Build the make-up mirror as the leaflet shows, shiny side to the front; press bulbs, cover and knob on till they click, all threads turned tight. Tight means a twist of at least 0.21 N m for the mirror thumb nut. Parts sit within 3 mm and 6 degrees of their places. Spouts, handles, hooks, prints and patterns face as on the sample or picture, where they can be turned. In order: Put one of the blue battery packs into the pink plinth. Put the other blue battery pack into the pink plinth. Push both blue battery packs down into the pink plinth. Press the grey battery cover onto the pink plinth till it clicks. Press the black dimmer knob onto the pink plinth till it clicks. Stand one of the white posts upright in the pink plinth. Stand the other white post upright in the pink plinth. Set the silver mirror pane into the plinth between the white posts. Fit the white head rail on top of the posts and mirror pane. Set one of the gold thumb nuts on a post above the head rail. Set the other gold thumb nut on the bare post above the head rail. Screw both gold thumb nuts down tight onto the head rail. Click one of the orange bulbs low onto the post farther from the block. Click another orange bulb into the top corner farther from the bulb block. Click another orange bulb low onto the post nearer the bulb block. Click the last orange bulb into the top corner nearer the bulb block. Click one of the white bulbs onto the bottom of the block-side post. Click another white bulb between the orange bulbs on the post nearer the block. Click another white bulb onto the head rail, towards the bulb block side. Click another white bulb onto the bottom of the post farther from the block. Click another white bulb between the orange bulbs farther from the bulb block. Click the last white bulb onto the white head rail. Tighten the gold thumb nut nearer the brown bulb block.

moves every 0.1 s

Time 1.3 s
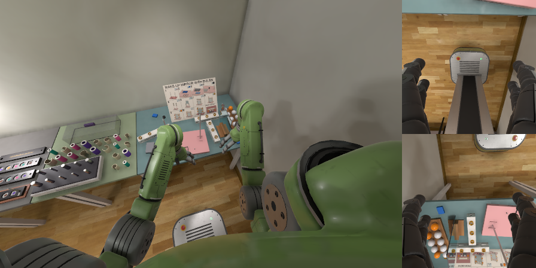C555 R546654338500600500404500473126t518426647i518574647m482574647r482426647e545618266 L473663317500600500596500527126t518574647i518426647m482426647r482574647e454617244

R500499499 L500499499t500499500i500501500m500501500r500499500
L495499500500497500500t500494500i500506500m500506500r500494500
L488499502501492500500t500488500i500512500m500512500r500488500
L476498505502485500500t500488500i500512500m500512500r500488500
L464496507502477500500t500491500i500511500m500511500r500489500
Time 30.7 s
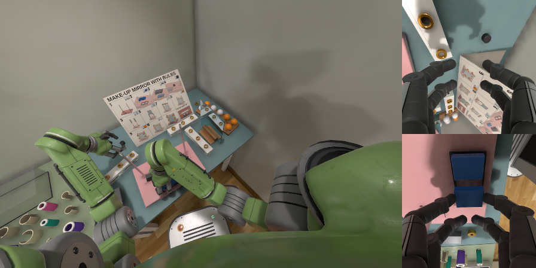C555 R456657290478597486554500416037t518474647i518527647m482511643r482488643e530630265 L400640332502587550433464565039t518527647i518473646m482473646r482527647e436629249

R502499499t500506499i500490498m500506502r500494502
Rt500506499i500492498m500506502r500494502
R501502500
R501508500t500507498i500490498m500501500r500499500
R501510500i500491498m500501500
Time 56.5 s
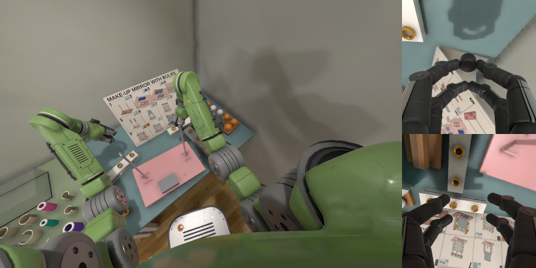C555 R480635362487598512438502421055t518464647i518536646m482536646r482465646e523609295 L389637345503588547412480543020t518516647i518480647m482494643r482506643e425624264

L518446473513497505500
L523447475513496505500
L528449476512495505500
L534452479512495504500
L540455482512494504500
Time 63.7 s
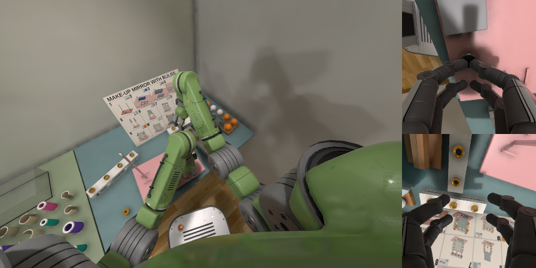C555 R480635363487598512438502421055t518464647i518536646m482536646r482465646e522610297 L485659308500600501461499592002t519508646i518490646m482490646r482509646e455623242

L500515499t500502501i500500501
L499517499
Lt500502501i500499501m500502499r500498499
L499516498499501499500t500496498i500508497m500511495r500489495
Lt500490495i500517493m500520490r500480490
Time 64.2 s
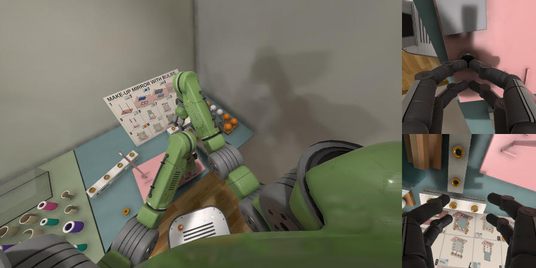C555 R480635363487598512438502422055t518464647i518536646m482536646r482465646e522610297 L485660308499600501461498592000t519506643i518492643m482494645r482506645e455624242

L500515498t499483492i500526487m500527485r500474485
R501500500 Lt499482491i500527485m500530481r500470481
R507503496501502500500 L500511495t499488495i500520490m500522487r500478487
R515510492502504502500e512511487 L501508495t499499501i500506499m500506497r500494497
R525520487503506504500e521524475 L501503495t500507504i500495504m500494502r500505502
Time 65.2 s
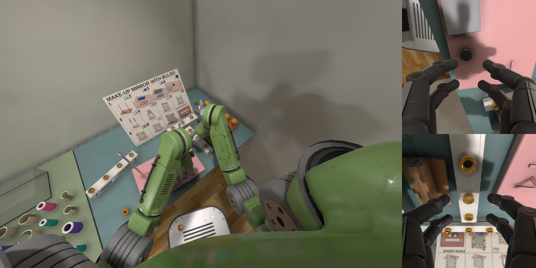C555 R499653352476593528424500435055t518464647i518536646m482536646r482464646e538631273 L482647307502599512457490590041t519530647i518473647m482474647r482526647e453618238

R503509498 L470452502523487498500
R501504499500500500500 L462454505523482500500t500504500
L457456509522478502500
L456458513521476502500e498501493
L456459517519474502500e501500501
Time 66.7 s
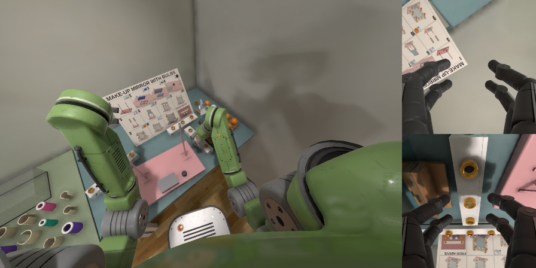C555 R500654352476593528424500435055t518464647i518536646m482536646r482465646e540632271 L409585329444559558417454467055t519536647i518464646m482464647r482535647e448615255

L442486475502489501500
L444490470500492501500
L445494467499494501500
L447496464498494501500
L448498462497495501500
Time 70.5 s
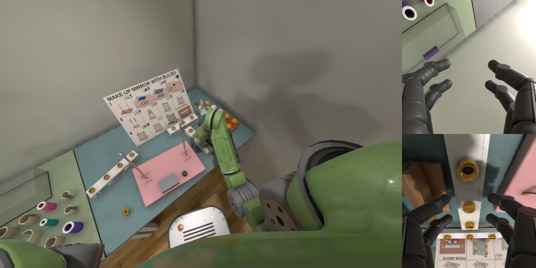C555 R499660354476593528424500435055t518464647i518536646m482536646r482464646e540634271 L291589236431569523427437471055t519536647i518464646m482464647r482535647e390598226

R497518505
R498513503
R499508502t500503500i500497500m500497500r500503500
R500504501t500508500i500492500m500492500r500508500
Rt500512500i500488500m500488500r500512500
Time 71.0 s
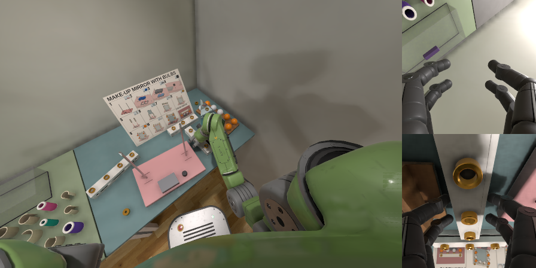C555 R498666356476593528424500435050t518467647i518534647m482534647r482467646e540636271 L291589236431569523427437471055t519536647i518464646m482464647r482535647e390598226

R501500500t500512497i500482496m500482496r500518496
Rt500501500i500499500m500499500r500501500
R501501500t500519494i500474491m500474491r500525491
Rt500537482i500452473m500452473r500548473
R501500499t500548469i500439452m500439452r500561452
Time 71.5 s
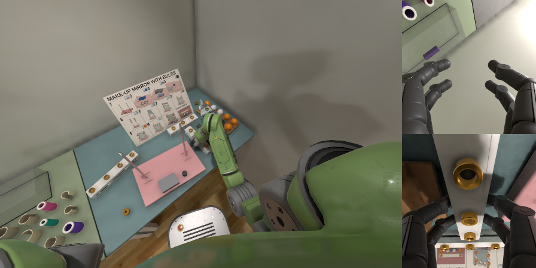C555 R498666356476593528424500435036t518474646i518527646m482527646r482474646e540636272 L291589236431569523427437471055t519536647i518464646m482464647r482535647e390598226

Rt500547470i500441454m500440453r500559454
Rt501545472i500441456m500441455r500557457
Rt501544473r500556458
Ri500440455m500440454r500557458
R501496499
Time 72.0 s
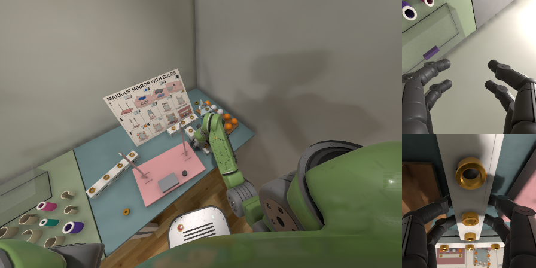C555 R498666356476593528424500435036t519475645i518527646m482527646r482475645e540636272 L291589236431569523427437471055t519536647i518464646m482464647r482535647e390598226

R501490499501500500500
R500478500502497498500
R497467502504492495500
R489455508509480489500
R481447513514470483500
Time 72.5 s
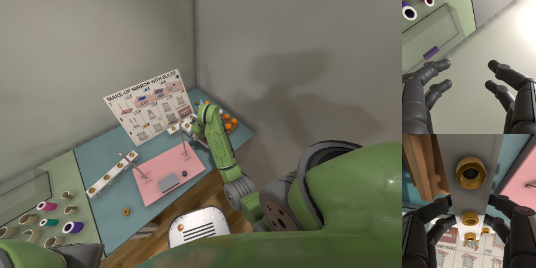C555 R494650359480592533440515422036t519475645i518527646m482527646r482475645e537631276 L291589236431569523427437471055t519536647i518464646m482464647r482535647e390598226

R474445517517465480500
R469448519518465479500
R468449519518465479500
R469448519519466478500
R473448518520467478500
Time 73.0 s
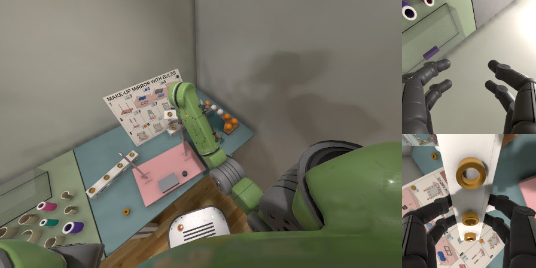C555 R478622369489584553510554416036t519475645i518527646m482527646r482475645e524616286 L291589236431569523427437471055t519536647i518464646m482464647r482535647e390598225

R477449518520468478500
R482454519519472479500
R487461519517477481500
R492471515513484486500
R496480510509490492500
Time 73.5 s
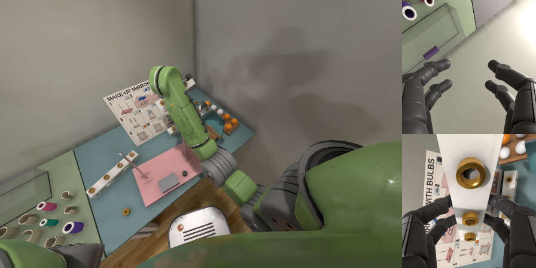C555 R470602379489570571560561448036t519475645i518527646m482527646r482475645e517607290 L291589236431569523427437471055t519536647i518464646m482464647r482535647e390598225

R499490504505495496500
hold
R502499499
hold
B499500501
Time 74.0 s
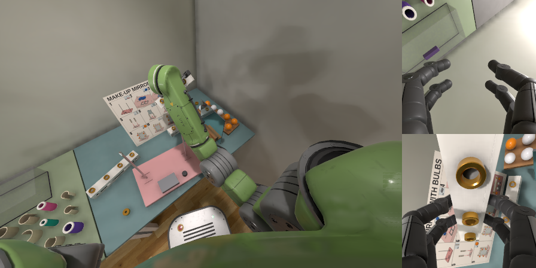C555 R470600380489568572563561452036t519475645i518527646m482527646r482475645e516607291 L291589235431569523427437471055t519536647i518464646m482464647r482535647e390598225

B494497509
L502499499 B484491523
B473484539
B464478553
B457473563
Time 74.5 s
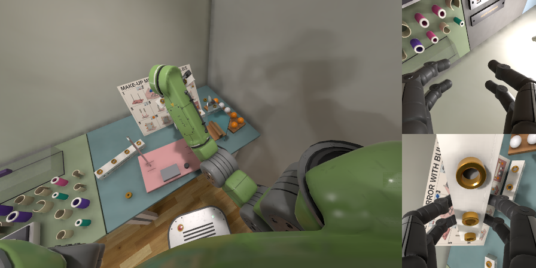C555 R470600379489568572563561452036t519475645i518527646m482527646r482475645e517607291 L292589234432569523427438471055t519536647i518464646m482464647r482535647e390598229

B454471568
B453471569
B457473566
B462476558
B470481546
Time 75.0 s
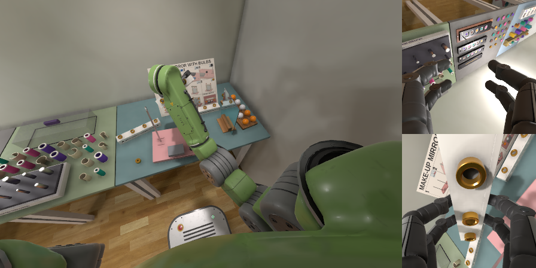C555 R469600381489568573563561452036t519475645i518527646m482527646r482475645e515607293 L291589236431569523427437471055t519536647i518464646m482464647r482535647e389599230

B479488531
B490495515
hold
hold
hold
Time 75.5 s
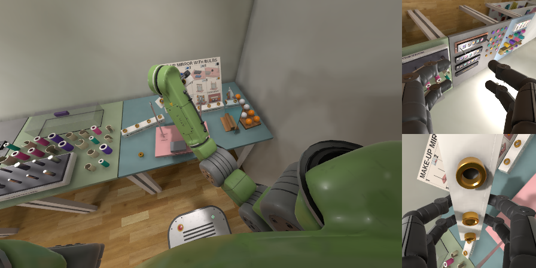C555 R469601380489568572563561452036t519475645i518527646m482527646r482475645e516607290 L291589236432569523427438471055t519536647i518464646m482464647r482535647e391598225

Rt499543474i501440454m501440453r501557458
hold
hold
hold
hold
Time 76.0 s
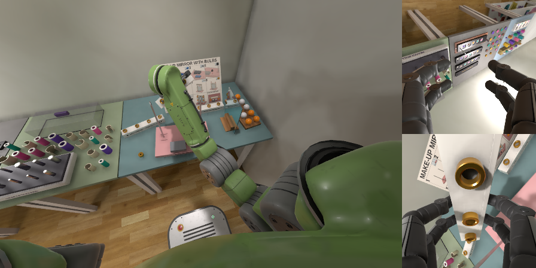C555 R470600380489568572563561452036t518475645i518527646m482528646r482475645e516607291 L291589236431569523428437471055t519536647i518464646m482464647r482535647e390598226

hold
R498493499502497498500
R495485497506493495500
R489474495510488490500
R484465493513484485500
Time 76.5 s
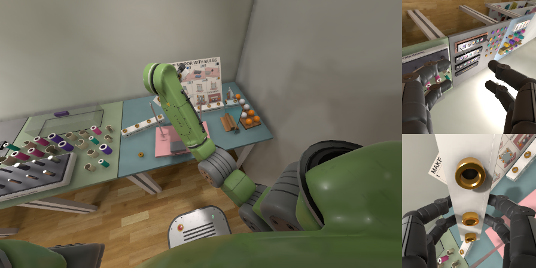C555 R465592379486562577575558467036t517475645i518527646m482528646r482475645e515606290 L292589235431569523427437471055t519536647i518464646m482464647r482535647e390598225

R480455489517482480500
R478451483520482476500
R477453473519484474500
R477459465517487474500
R479471462513489477500
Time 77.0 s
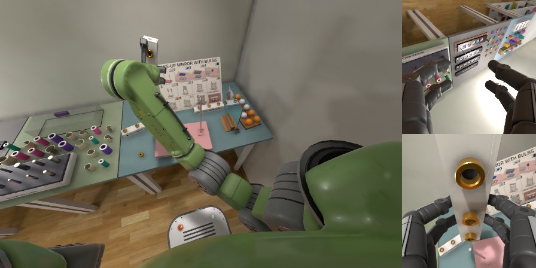C555 R453569367485541590598521506036t517475645i518527646m482528646r482475645e508599283 L292589236431569523427437471055t519536647i518464646m482464647r482535647e391598225

R481483465509491480500
R487496476506493485500e493502488 Le499499500
R494504487503496491500
R498505495501498496500
hold
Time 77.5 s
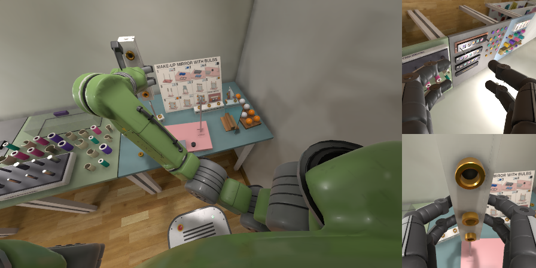C555 R447567358485538591599500516036t517475645i518527646m482528646r482475645e506598277 L292588236431569523427437471055t519536647i518464646m482464647r482535647e391598226

hold
hold
hold
hold
hold
R500505499501501500500
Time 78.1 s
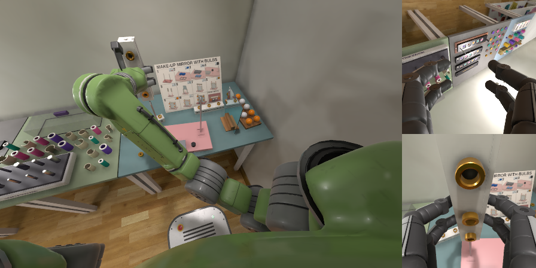C555 R447567358485537592599500516036t517475645i518527646m482528646r482475645e506598277 L292588236431569523427437471055t519536647i518464646m482464647r482535647e391598226

R499510499501503499500
R499511498
R500510499
R501509499
R502507499
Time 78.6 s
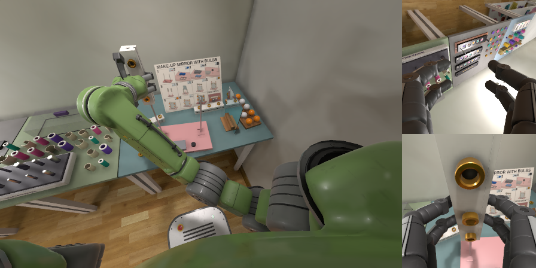C555 R446573358488537592599499513036t517475645i518527646m482528646r482475645e506601276 L292588236431569523427437471055t519536647i518464646m482464647r482535647e391598226

R502504499
hold
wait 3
Rt501543474m500440452r500556459
R502498498
hold
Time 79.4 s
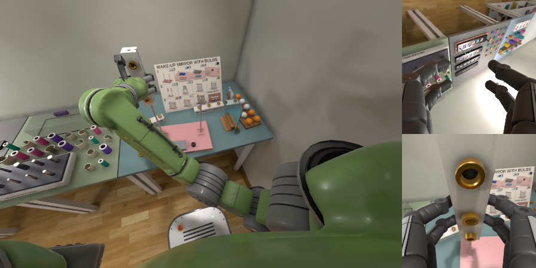C555 R447574358488537592599499513036t518475645i518527646m482527646r482475645e506602276 L292588236431569523427437471055t519536647i518464646m482464647r482535647e391598226

hold
hold
R501511499
R501524499
R501535499
R502541499
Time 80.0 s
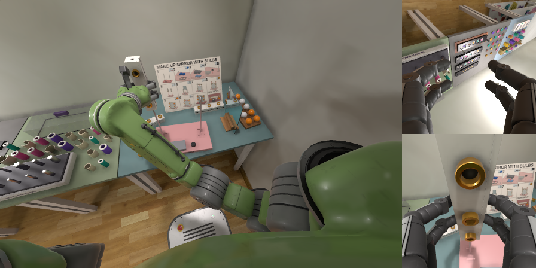C555 R447581358488537592599499513036t518475645i518527645m482528646r482475645e509607274 L292588236431569523427437471055t519536647i518464646m482464647r482535647e391598226

R501544499500501501500
R501544499
R501544499
R501544499
R501544499
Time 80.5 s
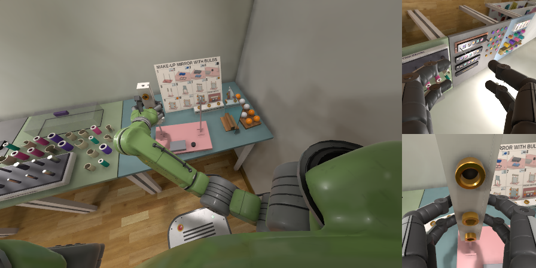C555 R447607358489537592599499513036t518475645i518527645m482527646r482475645e516619271 L292588236431569523427437471055t519536647i518464646m482464647r482535647e390598226

R501545499
R501544499
R501543499
R501540499
R501536499
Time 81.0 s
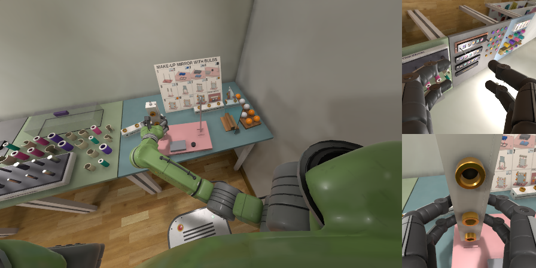C555 R447629358489537592599499512036t518475645i518527645m482527646r482475645e522627268 L292588236431569523427437471055t519536647i518464646m482464647r482535647e390598226

R501526499
R501514499500499501500
R501507499
R501505499
R501503499
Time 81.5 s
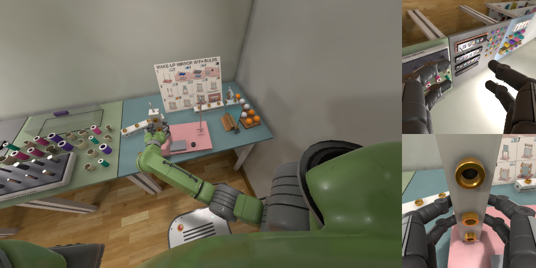C555 R446640358488537592599500513036t518475645i518527645m482528646r482475645e523629268 L292588236431569523427437471055t519536647i518464646m482464647r482535647e390598226

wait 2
Rt500524490i500463483m500462482r500534485
R501500499t500501500i500499500m500499500r500501500
Rt500499500i500501500m500501500r500500501
Rt500499500i500501500m500501500r500499500
Rt500499500i500501500m500501500r500499500
R502500499t500498500i500501500m500501500r500498500
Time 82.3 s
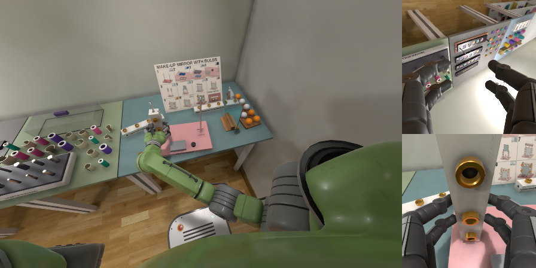C555 R446640358488537592599500513042t518472646i518530646m482531646r482473646e523629268 L291588236431569523427437471055t519536647i518464646m482464647r482535647e390598226

R502498496t500492500i500506500m500505500r500492500
R502496492t500491500i500506500m500506500r500490500
R503493485t500494501m500504501r500493501
R505491479500501501500
R509487473498504507500
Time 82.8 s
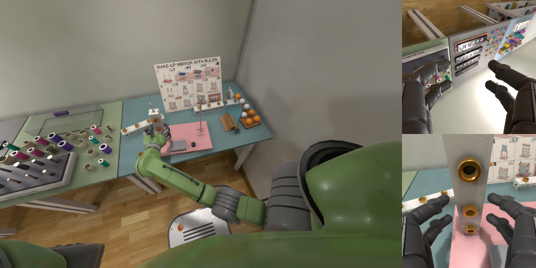C555 R448638352488537592599500513056t518464646i518536646m482536647r482464646e526630265 L292588236431569523427437471055t519536647i518464646m482464647r482535647e391598226

R513487470496508515500
R520489476492513527500
R527493485488517536500
R529495494485519540500
R528496501484520540500
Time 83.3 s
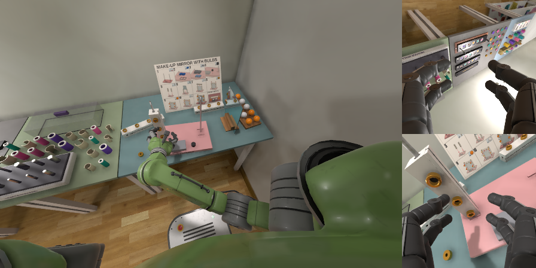C555 R458633342488546588586549486056t518464647i518536646m482536647r482464647e534631262 L292588236431569523427438471055t519536647i518464646m482464647r482535647e390598226

R526497507484522539500
R523497510483522538500
R520496513483523537500
R519496516482524535500
R516495519481525533500
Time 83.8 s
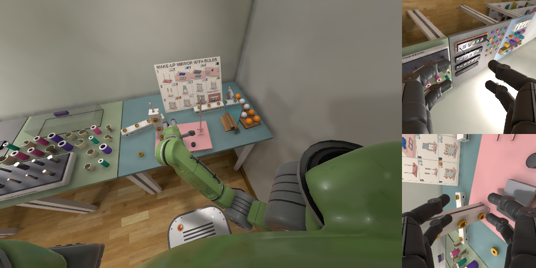C555 R470632347484563576521578440056t518464647i518536646m482536647r482464647e536632264 L291588236431569523427438471055t519536647i518464646m482464647r482535647e390598226

R513495521481526532500
R510495523480528530500
R507494524479529528500
R504492525479530526500
R502492526478532524500
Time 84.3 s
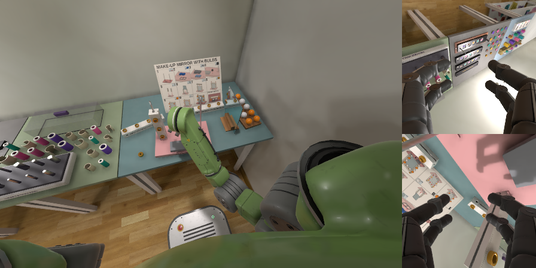C555 R474630359480579559448542426056t518464647i518536646m482536647r482464647e527628277 L291588236431569523427437471055t519536647i518464646m482464647r482535647e390598226

R500492526478533521500
R498492526478533520500
R496491525478534518500
R495491524478535516500
R494491523478535513500
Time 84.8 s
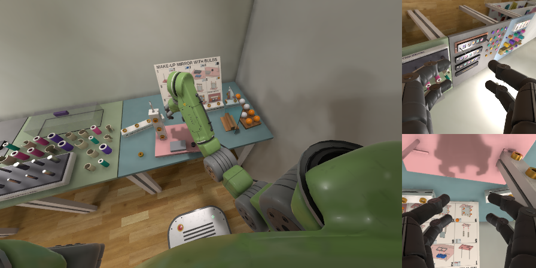C555 R472627371480590538408495462056t518464647i518536646m482536647r482464647e519615299 L291588236431569523427437471055t519536647i518464646m482464647r482535647e390598225

R493491521478536511500
R492491519477537510500
R492491517477537508500
R492491515477537506500e492465531
R492492512478536505500e494465528
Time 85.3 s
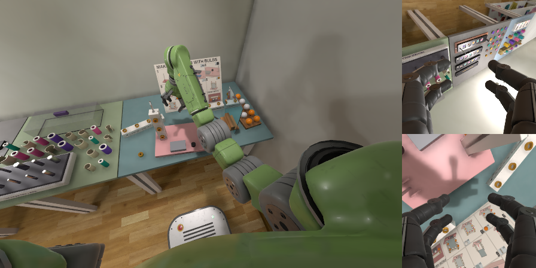C555 R467623381480597510409478535056t518464647i518536646m482536647r482464647e513597318 L292588235431569523427437471055t519536647i518464646m482464647r482535647e391598225

R493493510480533503500e495468524
R493494507483528501500e495475521 Le499499501
R495495504487520501500
R497496502492513501500
R500497501497507500500
